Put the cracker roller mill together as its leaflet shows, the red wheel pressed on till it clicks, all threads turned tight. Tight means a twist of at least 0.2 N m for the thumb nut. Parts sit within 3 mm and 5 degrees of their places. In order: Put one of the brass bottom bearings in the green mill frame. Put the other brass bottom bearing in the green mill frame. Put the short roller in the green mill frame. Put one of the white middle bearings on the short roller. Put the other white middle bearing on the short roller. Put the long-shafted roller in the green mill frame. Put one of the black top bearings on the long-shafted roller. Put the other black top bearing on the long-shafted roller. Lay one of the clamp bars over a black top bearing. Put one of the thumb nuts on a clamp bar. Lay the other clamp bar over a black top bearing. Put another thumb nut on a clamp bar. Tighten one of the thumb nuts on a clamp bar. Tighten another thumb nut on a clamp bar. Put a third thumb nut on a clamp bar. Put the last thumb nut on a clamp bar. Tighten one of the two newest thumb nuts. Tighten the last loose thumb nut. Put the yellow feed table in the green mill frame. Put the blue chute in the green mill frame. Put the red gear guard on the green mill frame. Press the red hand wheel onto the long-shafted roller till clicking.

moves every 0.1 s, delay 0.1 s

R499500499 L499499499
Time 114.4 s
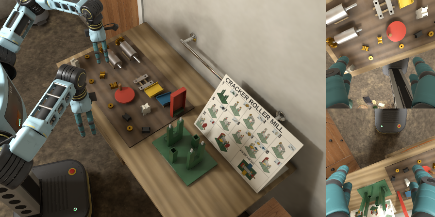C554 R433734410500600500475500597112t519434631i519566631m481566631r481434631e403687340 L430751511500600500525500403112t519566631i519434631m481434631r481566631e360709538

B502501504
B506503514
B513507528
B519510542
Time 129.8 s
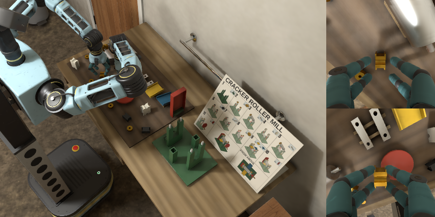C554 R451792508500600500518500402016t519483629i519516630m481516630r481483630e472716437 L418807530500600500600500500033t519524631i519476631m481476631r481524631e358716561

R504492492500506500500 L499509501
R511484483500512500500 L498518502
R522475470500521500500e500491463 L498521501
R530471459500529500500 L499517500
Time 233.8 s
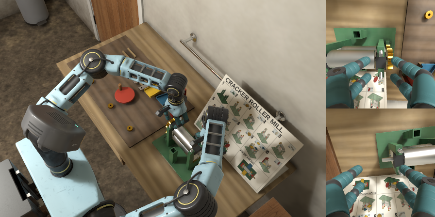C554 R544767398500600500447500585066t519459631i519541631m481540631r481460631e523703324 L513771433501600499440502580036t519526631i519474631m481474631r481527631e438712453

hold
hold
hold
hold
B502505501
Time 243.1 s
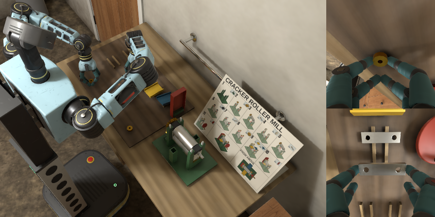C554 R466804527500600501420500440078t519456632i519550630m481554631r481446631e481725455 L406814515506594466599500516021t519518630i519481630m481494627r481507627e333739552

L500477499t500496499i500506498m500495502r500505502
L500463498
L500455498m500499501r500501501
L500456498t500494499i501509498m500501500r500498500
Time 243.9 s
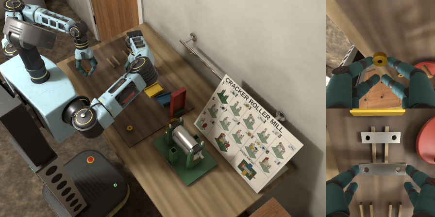C554 R466804527500600500420500440078t519456632i519551630m481554631r481446631e481725455 L406794515506594467599500516021t519518631i519481631m481492628r481508628e329733551

L500499498t500496499i501507498m500497501r500504501
Lt500497499i501506498m500495502r500505502
R500498497500499499500 Li501506498
R504491490500492499500 Li501507498m500498501
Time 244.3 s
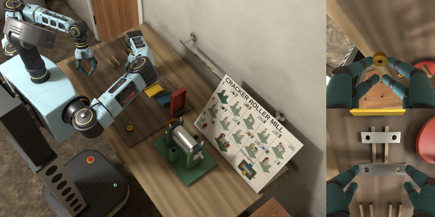C554 R466804527500600500420500440078t519456632i519551630m481554631r481446631e481725455 L406793515506594466599500516022t519518631i519480631m481490629r481511629e329733551

R509483480500483500500 Li501507498
R516472465500470500500 Li501506498
R521465453500459500500 Li502506498
R526461443499450500500 Li502506498
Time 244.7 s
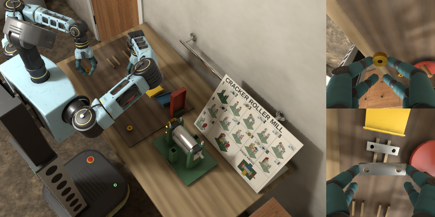C554 R470797520500600501438501421078t519456632i519551630m481554631r481446631e486721449 L406793515506594466599500516022t519518631i519480631m481489629r481512629e329733551

R528461437499444500500 L500499498501500500500i502507498
R530462434498441500500 Li502507498
R530463433498440500500 L500500499i502507498
R530465432498440500500e512499430 Li502506499
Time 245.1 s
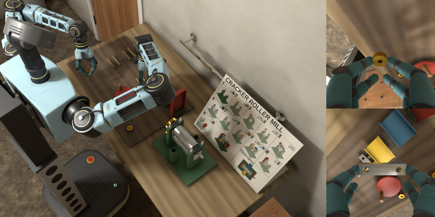C554 R481783498500600502503502400078t519456632i519551630m481554631r481446631e497715427 L406793515506594467599500516022t519518631i519480631m481489629r481512629e329733551

R530467432498440500500e506502430 Li502506499
R530471433499440500500e500507432 Li502507498
R530477433499439500500 Li502507498
R531482433498439500500 Li502507498
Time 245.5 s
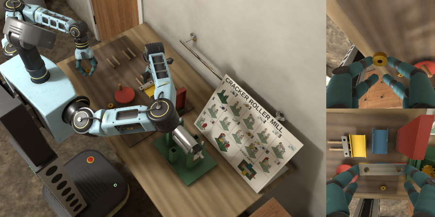C554 R493772474500600502570501429078t519456632i519551630m481554631r481446631e501716400 L406794515506594467599500516022t519518631i519480631m481489629r481512629e329733551

R531486434498440499500 Li502507498
R531491434498440499500 Li502507498
R531495435498441499500 Li502507498
R528500438498444500500 Li503507498
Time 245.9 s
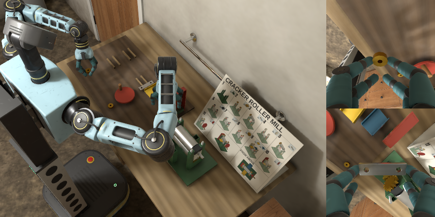C554 R505767451500600502600500497078t519456632i519551630m481554631r481446631e498724378 L406794515506594467599500516022t519518631i519480631m481489629r481512629e329733551

R524503444498450500500 Li503507498
R519506455499460500500 Li503507498
R513506467499471499500 Li503507498
R507504481499483499500 Li503507498
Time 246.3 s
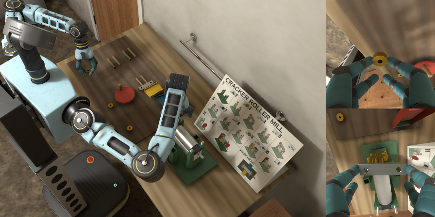C554 R515768432499600502585500553078t519456632i519551630m481554631r481446631e490733363 L406794515506594467599500516022t519518631i519480631m481489629r481512629e329733551

Li503507498
R500500498499498500500 Li503507498
Li503507498
Li503507498
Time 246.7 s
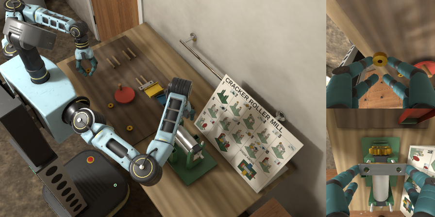C554 R516769429500600501579500561078t519456632i519551630m481554631r481446631e488735361 L406794515505594467599500516022t519518631i519480631m481489629r481512629e329733551

Li503507498
Li503507498
R498499500 Li503507498
Li503507498
Li503507498
R498499500 Li503507498
Li503507498
Li503507498
Li503507498
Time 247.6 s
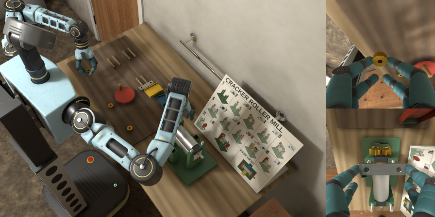C554 R516769429500600500579500561078t519456632i519551630m481554631r481446631e488735361 L406794515505594467599500516022t519518631i519480631m481489629r481512629e329733551

R498502500 Li503507498
R497507499501500501500 Li503507498
R497511499 Li503507498
R498510499 Li503507498
R498507499 Li503507498
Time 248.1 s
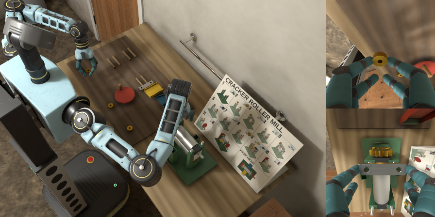C554 R515772429499600501579500561078t519456632i519551630m481554631r481446631e488736360 L406794515505594467599500516022t519518631i519480631m481489629r481512629e329733551

Li503507498
R499500500 Li503507498
Li503507498
Li503507498
Li503507498
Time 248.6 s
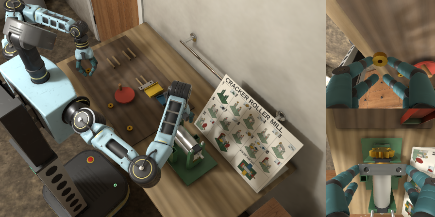C554 R515774429499600501579500561078t519456632i519551630m481554631r481446631e487736360 L406794515505594467599500516022t519518631i519480631m481489629r481512629e329733551

R499502499 Li503507498
R499508499 Li503507498
R499511499 Li503507498
R498511500 Li503507498
R498508500 Li503507498
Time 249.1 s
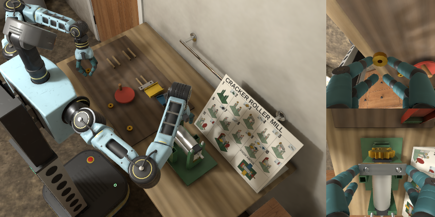C554 R515776429499600501579500561078t519456632i519551630m481554631r481446631e487737360 L406794515505594467599500516022t519518631i519480631m481489629r481512629e329733551

Li503507498
Li503507498
Li503507498
Li503507498
Li503507498
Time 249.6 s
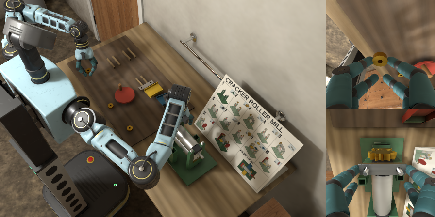C554 R515778429499600501579500561078t519456632i519551630m481554631r481446631e487737359 L406794515505594467599500516022t519518631i519480631m481489629r481512629e329733551

Rt500500499i500497500 Li503507498
Rt500501500i500501500 Li503507498
Rt500498500i500502500m500502500r500498500 Li503507498
Rt500496501i500504500m500505500r500495500 Li503507498
Rt500488500i500507500m500507500r500493500 Li503507498
R499500500i500505501m500503500r500498500 Li503507498
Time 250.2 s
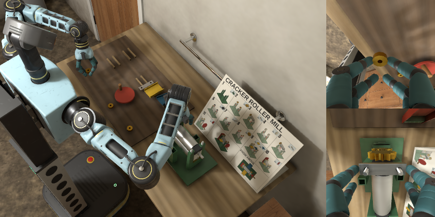C554 R515778429499600501579500561085t519452632i519554630m481558631r481443631e487737359 L406794515505594467599500516022t519518631i519480631m481489629r481512629e329733551

Rm500498500r500501500 Li503507498
Ri500500501 Li503507498
Li503507498
Rr500501500 Li503507498
R499494499 Li503507498
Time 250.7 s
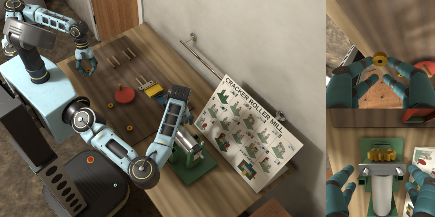C554 R515779429499600501579500561098t519444632i519557631m481557631r481443631e487737359 L406794515505594467599500516022t519518631i519480631m481489629r481512629e329733551

R499485499 Li503507498
R499477499 Li503507498
R499474500 Li503507498
R499479500 Li503507498
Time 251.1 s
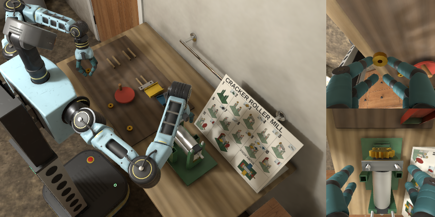C554 R515773429499600501579500561098t519443632i519557631m481557631r481443631e487736360 L406794515505594467599500516022t519518631i519480631m481489629r481512629e329733551

R499488500 Li503507498
Li503507498
Li503507498
Li503507498
Li503507498
R497498504500504500500t500501500i500497501m500497501r500504501 Li503507498
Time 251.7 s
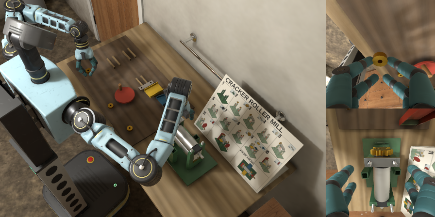C554 R515769429499600501579500561098t519443632i519557631m481557631r481443631e488735361 L406794515505594467599500516022t519518631i519480631m481489629r481512629e329733551

R494495512500512500500t500505501i500491502m500491502r500510502 Li503507498
R489493525500525500500t500501500i500498501m500498501r500503501 Li503507498
R483493537499537501500t500504501i500493501m500493501r500507501 Li503507498
R478495547499547501500t500499499i500501499m500502499r500499499e519475531 Li503507498
